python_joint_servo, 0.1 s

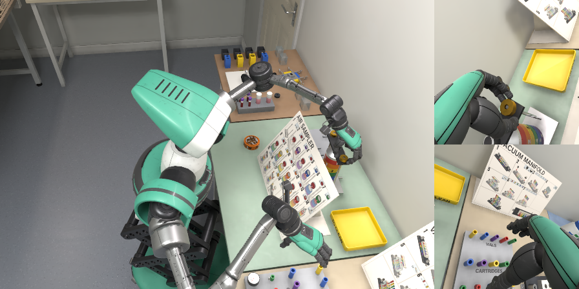R joints 86 60 -46 122 -110 101 -129, 475 -214 248, 0 0 -100, 100 0 0, 96, tips 15 -12 123, 21 106 124, 4 106 125, -13 107 122, -28 104 102. L joints 124 55 -101 94 90 -65 25, 592 214 219, -1 0 -100, -96 29 1, 33, tips 15 -23 124, 24 -70 125, 7 -70 125, -10 -40 58, -22 -40 52. Torso joints 218. Base. Camera 337 -745 1188, -16 67 -72, 97 25 2
right.servo_j([1.506, 1.045, -0.805, 2.127, -1.920, 1.755, -2.250])
right.gripper.move(0.096)
right.move_thumb(0.015, -0.012, 0.123)
right.move_index(0.021, 0.106, 0.124)
right.move_middle(0.004, 0.106, 0.125)
right.move_ring(-0.013, 0.107, 0.122)
right.move_little(-0.028, 0.104, 0.102)
left.servo_j([2.161, 0.953, -1.762, 1.649, 1.578, -1.133, 0.437])
left.gripper.move(0.033)
left.move_thumb(0.015, -0.023, 0.124)
left.move_index(0.024, -0.070, 0.125)
left.move_middle(0.007, -0.070, 0.125)
left.move_ring(-0.010, -0.040, 0.058)
left.move_little(-0.022, -0.040, 0.052)
torso.move(0.218)
base.move(0.000, 0.000, 0.000)

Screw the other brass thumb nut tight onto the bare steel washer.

right.servo_j([1.510, 1.044, -0.802, 2.126, -1.918, 1.758, -2.251])
left.servo_j([2.246, 0.860, -1.854, 1.693, 1.379, -1.302, 1.023])
left.gripper.move(0.034)
left.move_thumb(0.015, -0.022, 0.124)
left.move_index(0.024, -0.071, 0.125)
left.move_middle(0.007, -0.071, 0.125)
left.move_ring(-0.010, -0.041, 0.061)
left.move_little(-0.021, -0.039, 0.057)
torso.move(0.217)
